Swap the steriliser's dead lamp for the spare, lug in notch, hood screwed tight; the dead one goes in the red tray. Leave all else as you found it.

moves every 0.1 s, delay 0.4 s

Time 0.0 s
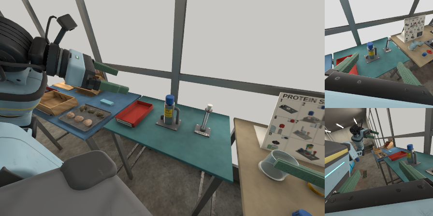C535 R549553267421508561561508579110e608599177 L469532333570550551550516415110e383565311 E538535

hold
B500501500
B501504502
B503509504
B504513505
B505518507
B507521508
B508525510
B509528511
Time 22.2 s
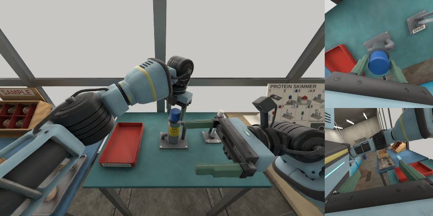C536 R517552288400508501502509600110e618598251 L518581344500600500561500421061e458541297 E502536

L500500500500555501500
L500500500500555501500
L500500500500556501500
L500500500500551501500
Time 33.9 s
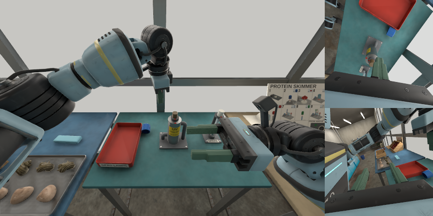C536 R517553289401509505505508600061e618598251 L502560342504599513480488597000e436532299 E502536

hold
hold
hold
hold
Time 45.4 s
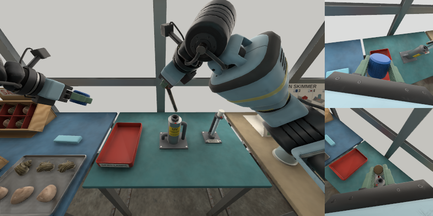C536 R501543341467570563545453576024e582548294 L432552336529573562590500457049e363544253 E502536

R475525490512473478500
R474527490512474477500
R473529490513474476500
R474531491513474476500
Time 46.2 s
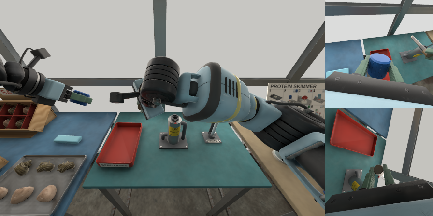C536 R480564334466572561448432551024e572546296 L432553336529573562590500457049e363544253 E502536

R474545490511477473500
R474545490510478473500
R477541491509480476500
R480535492507482479500
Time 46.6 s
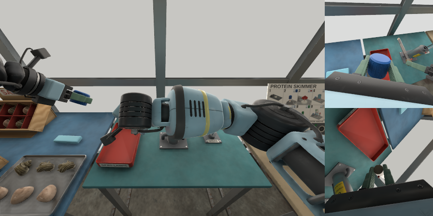C536 R468582330472573562412454514024e561546296 L432553336529573562590500457049e363544253 E502536

R486525494505487484500
R491516495503492490500
R495508498501496495500
R498503499
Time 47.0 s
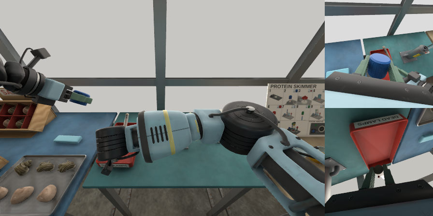C536 R458600326480574565402490481024e545546294 L432553336529573562590500457049e363544253 E502536

hold
hold
hold
R501511500e501510500
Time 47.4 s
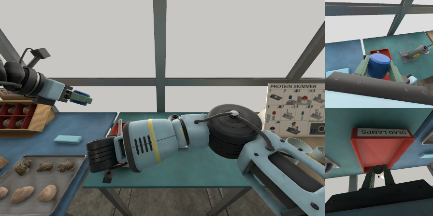C536 R455604325482574565404500473024e540547292 L432553336529573562590500457049e363544253 E502536

R501522500
R500530501
R500531500
R500525499
R500518499
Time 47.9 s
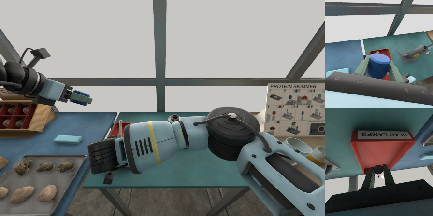C536 R455609325482574565404500474024e540551292 L432553336529573562590500457049e363544253 E502536

R500513500
R500510500500499500514
R500506500
R500502500
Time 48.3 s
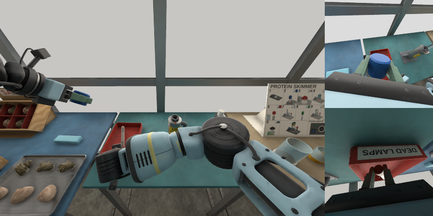C536 R455620325482574565404500474024e539557291 L432553336529573562590500457049e363544253 E502536

hold
hold
hold
R500488499
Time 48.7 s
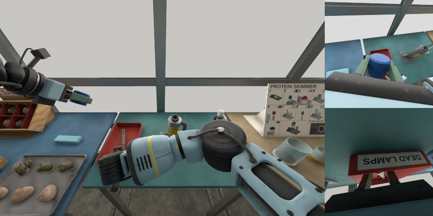C536 R455623325482574565404500473038e539559291 L432553336529573562590500457049e363544253 E502536

R501475497
R503462496500501501500
R507454497499503503500
R518451502497509509500
R530453507495515516500
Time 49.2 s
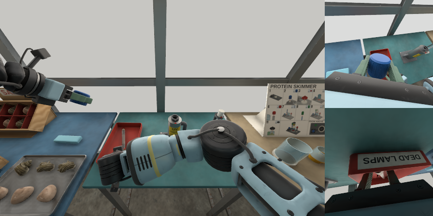C536 R455619324481574565404500473038e540555292 L432553336529573562590500457049e363544253 E502536

R540459512493520522500
R545463514492523526500
R546465515491524526500
R546466515490524526500
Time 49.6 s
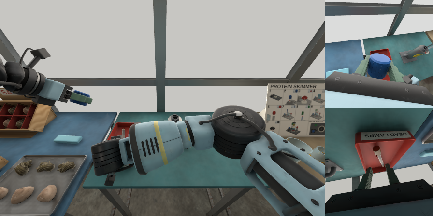C536 R461600324480574564402489482038e551546295 L432553336529572562590500457049e364544253 E502536

R547468515489525526500
R547472514489524525500
R548476513489524525500
R548480512489525524518
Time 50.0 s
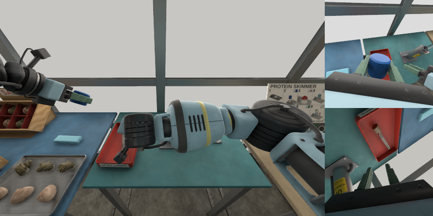C536 R480583330474573563414453518038e575547295 L432553336529573562590500457049e363544253 E502536

R549485510488526524500
R550490509488526524500
R551494509489526523500
R552497508489526523500
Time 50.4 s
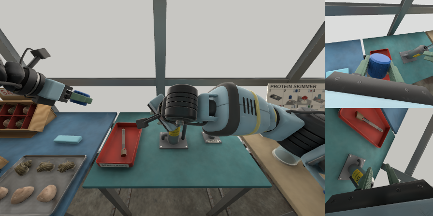C536 R501571335469572562451432554039e595551290 L432553336529573562590500457049e363544253 E502536

R552501507489526523500
R551505506489527522500
R551507505489527522500
R553507506490527523500
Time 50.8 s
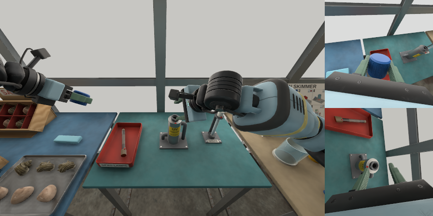C536 R524567339467571562502435576056e612558280 L432553336529573562590500457049e363544253 E502536

R553507506490527523500
R552507505490526522500
R546507504491523520500
R539506504493520517500
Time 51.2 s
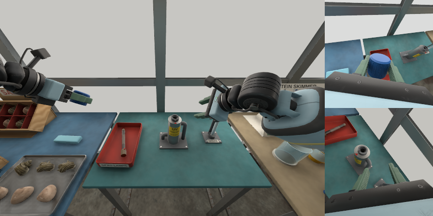C536 R546569341469570564553457573056e625563267 L432553336529573562590500457049e363544253 E502536

R527504503495514512500
R518503502496509508500
R509501501498505504500
hold
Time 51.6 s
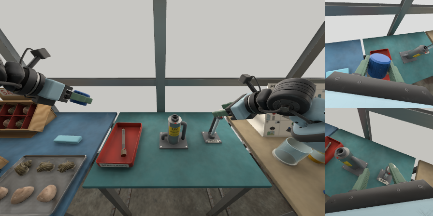C536 R568573343470569566586489550056e634565255 L432553336529573562590500457049e363544253 E502536

hold
hold
hold
R498506506500500500487
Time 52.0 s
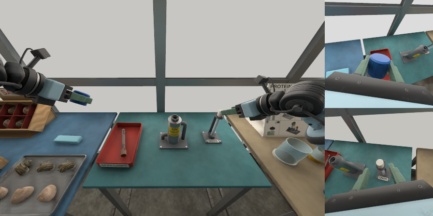C536 R574573344471569566592500540056e635565252 L432553336529573562590500457049e363544253 E502536

R496512513
R494515515
R494513514
R496510511
R498507507
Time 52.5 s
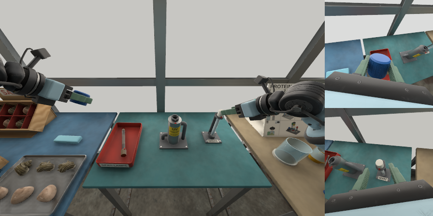C536 R574576347472569566592500540043e634567254 L432553336529573562590500457049e363544253 E502536

R498504504
R499502502
hold
hold
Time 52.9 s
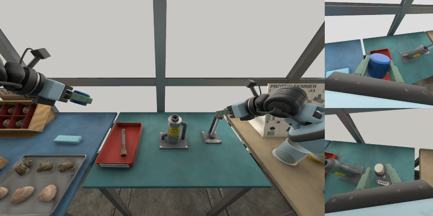C536 R572580351472569566592500540043e631569257 L432553336529573562590500457049e363544253 E502536

R500500500500500500460
R500500500500500500460
R500500500500500500460
hold
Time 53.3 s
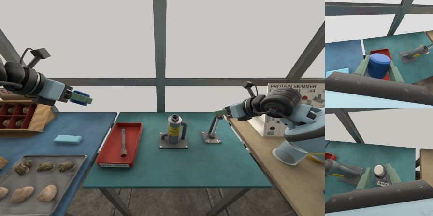C536 R572581352472569566592500540043e631570258 L432553336529573562590500457049e363544253 E502536

hold
hold
hold
hold
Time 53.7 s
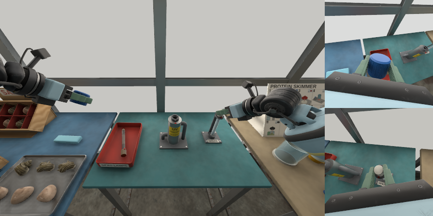C536 R572581352472569566592500540024e631570258 L432553336529573562590500457049e363544253 E502536

R500488500
R500476500e500488506
R500463500
R500456500
R500451500
R500451500
R500450500
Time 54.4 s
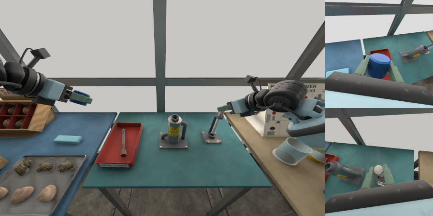C536 R572569352472569566592500540024e630565260 L432552336529573562590500457049e363544253 E502536

R498451500
R491454499
R480461498
R461476497
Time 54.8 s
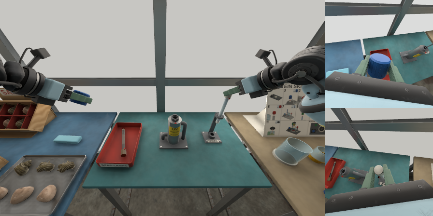C536 R572550352471569566592500540024e627556267 L432552336529573562590500457049e363544253 E502536

R445491495
R438499494
R437500494
R438500494500501501500
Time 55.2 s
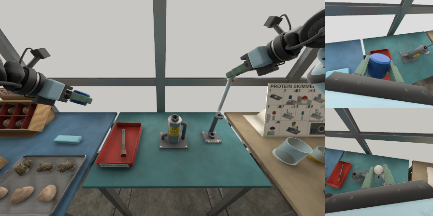C536 R562534351472569566592500540024e619547275 L432552336529573562590500457049e363544253 E502536

R441500495
R450501495
R462504496
R476509498
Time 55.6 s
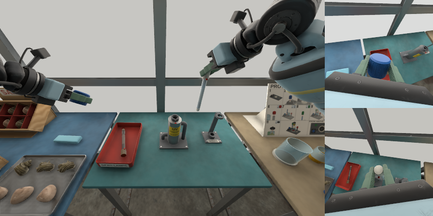C536 R535533349472569567592500539024e604544286 L432552336529573562590500457049e363544253 E502536

R487513499
R496510500
hold
hold
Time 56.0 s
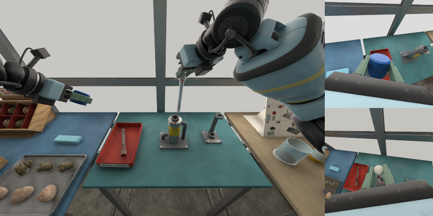C536 R517536347472569567592500538024e593542291 L432552336529573562590500457049e363544253 E502536

R500500499
hold
R500500500
R500501500
R500507500
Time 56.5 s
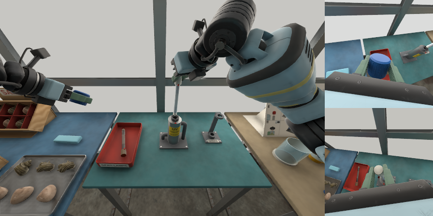C536 R516538347472569567592500538024e592544291 L432552336529573562590500457049e363544253 E502536

R501515500500499500500
R501521501
R501523501
R500529500
R500534500
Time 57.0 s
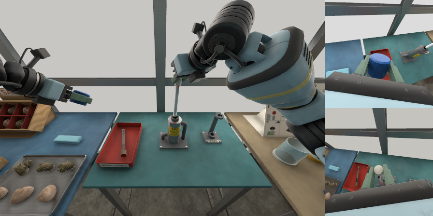C536 R517542347472569567592500539024e593546291 L432552336529573562590500457049e363544253 E502536

R500537500
R500538500
R500538499e506519494
R500537499e508517493
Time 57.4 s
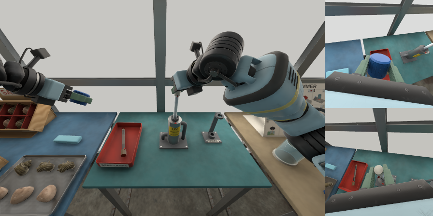C536 R517556347472569567592500539024e596554289 L432552336529573562590500457049e363544253 E502536

R500532500
R500525500
R500515500
R500510500
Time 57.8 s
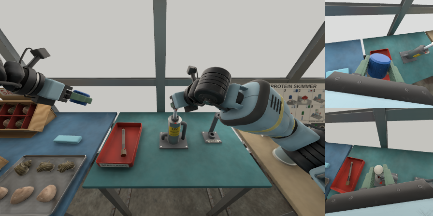C536 R517571347472569567592500539024e599563287 L432552336529573562590500457049e363544253 E502536

R500508500
R500507500
R500504500
hold
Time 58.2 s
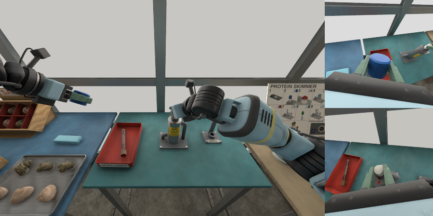C536 R517579347472569567592500539024e600567285 L432552336529573562590500457049e363544253 E502536

hold
R500502500499500500515
hold
hold
hold
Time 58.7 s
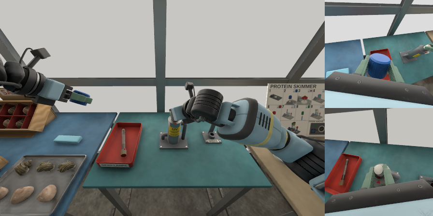C536 R517580347472569567592500539024e600568285 L432553336529573562590500457049e363544253 E502536

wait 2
R500494498 L505500501501501499500
R502485494 L515502502504504498500
R507475490500500500540 L528504504507509496500
R513467487500500499540 L539505505510513495500e503507507
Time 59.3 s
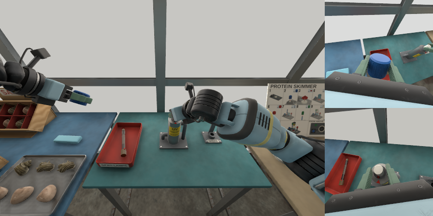C536 R517581347472569566592500539039e600569285 L432552336529573562590500457049e363544253 E502536

R525469487500501499540 L549506506512516493500e506508511
R542479489499502500540 L558506507514519490500e509514516
R553487491499502500539 L564507507514521488500e514518521
R557493491 L566509507513521487500e518522525
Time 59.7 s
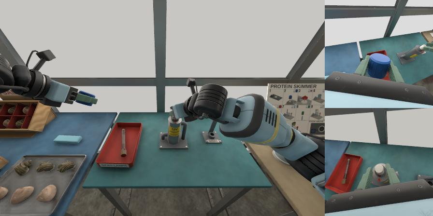C536 R519573344472569566592500539050e602564285 L441554337538566564586500449049e365546255 E502536

R557490492499502500500 L565507506513521486500e522523527
R557493491 L564509505511521485500e526527529
R555491492499502499500 L560507505510519484500
R553493492499502499500 L557508505508518485500e539542527
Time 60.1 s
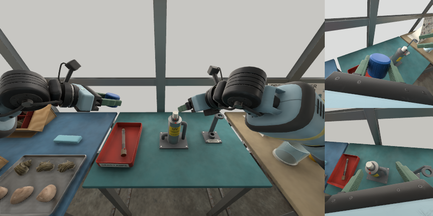C536 R537564339474570567593500537107e618560275 L466557340565546560568500427049e370553265 E502536

R550493493499502499500 L553508505506517486500e548555522
R549493493 L548510504505514488500e552555516
R546493493499502500500 L541509503504511491500e548541510
R538495494 L536510503503508494500e541527508
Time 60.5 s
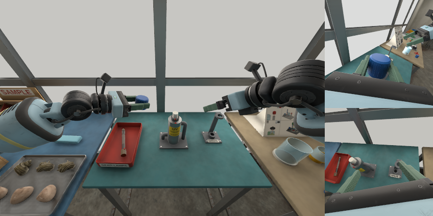C536 R562560335476571566594500535110e633557259 L494559341589520542542500409049e384567277 E502536

R529496496 L530512504502504496500
R519498498 L523512505
R511498498500501499500 L517509504500500500500
R505499499 L509505502
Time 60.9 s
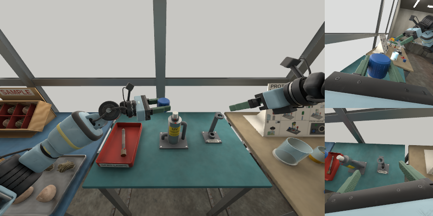C536 R582557332478572566595500532110e641554244 L513563343597502523523500403049e405586282 E502536

hold
hold
L500506500
L500513501
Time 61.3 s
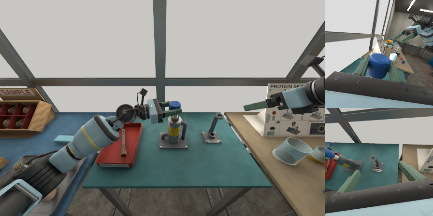C536 R590556331478572566595500531110e643553240 L523567345598499521521500402049e413589284 E502536

L500515501
L500514501
L500511500
L499507500
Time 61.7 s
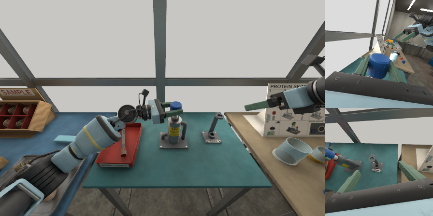C536 R590556331479572566595500531110e643553240 L523569345598499521521500402049e413590283 E502536

L500505500
L500505500
hold
hold
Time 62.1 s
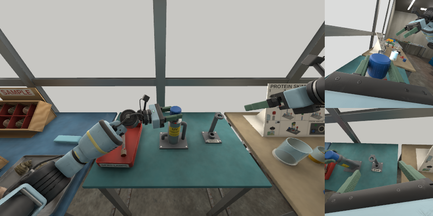C536 R590556331479572566595500531110e643553240 L523575345598499521521500402049e414593281 E502536

hold
L501502499
L501500499500501500500
L501499499
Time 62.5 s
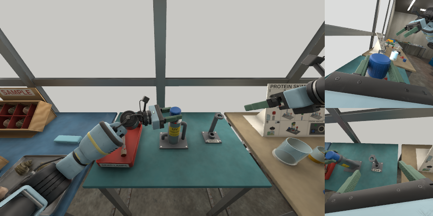C536 R590556331479572566595499531110e643553241 L523575345598498521521500402049e415594281 E502536

R500500500 L500499500500500500500
L500500500
L500502500
L500502500
L500502500
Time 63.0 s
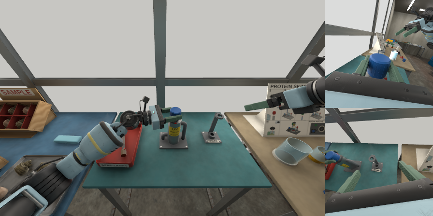C536 R590556331479572566595500531110e643553240 L523575345598498520520500402049e415594281 E502536

hold
hold
L500502500
hold
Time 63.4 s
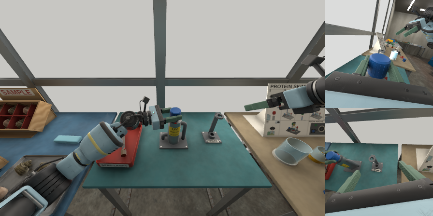C536 R590556331479572566595500531110e643553240 L523576345598498521521500402049e415595281 E502536

hold
L500501500500500500525
L500498500500500502500
L500489500499500508500
L499479500496500515500
L498475501489499518500
L498475501482497519500
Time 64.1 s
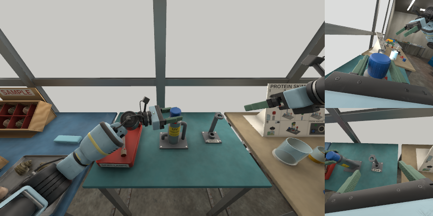C536 R590556331479572566595500531110e643553240 L523576345598499520520500402072e415594281 E502536

L499479501474493515500
L500484501467488511500
L501488500464485507500
L501489500465483504500
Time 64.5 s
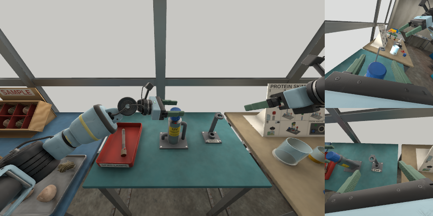C536 R590556331479572566595499531110e643553240 L523566345594527520523490403074e409569291 E502536

L501493500470484503500
L501495500476486502500
L500497500476485502500
L500496500472481502500
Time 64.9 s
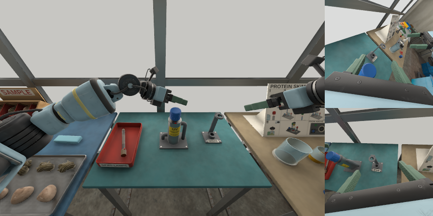C536 R590556331479572566595499531110e643553240 L523561345585549518545450426074e412552295 E502536

L501496500469477504500e512473502
L500498499467474506500
L499499499467470507500
L498502500468468508500
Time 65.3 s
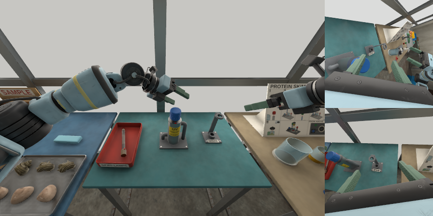C536 R590556331479572566595499531110e643553240 L523559345578560517562430463074e416544297 E502536

L498503500470467510500
L498505499472466511500
L497506499475464512500
L496508499477463514500
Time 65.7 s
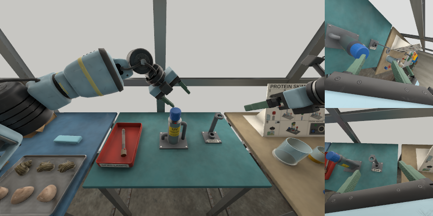C536 R590557331479572566595499531110e643553240 L523559345563577514572436528074e423533297 E502536

L495508499480462516500
L495509499483461516500
L495508499487462516500
L495507499489464516500
